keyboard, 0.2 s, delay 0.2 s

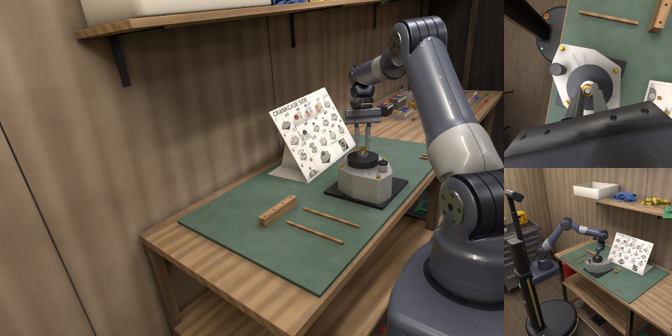R 314 410 1011, -7 95 -31, -97 0 23, 18. Base. Camera 581, -5 40 92, 99 13 0

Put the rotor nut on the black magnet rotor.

> z13
